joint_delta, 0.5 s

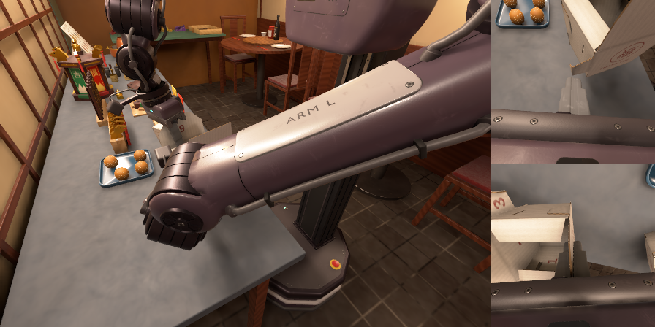R joints 100 16 -129 88 -54 24 -34, 458 -75 923, -22 8 -97, 26 -96 -14, 1. L joints 69 38 -104 72 -34 40 -149, 499 71 879, -14 -78 -61, -98 18 0, 0. Torso joints 818. Base. Camera 544 431 1237, -39 -69 -61, -88 48 2

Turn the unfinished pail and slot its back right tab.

R500500500500500500500499 L497479514519503466528500 B500500500
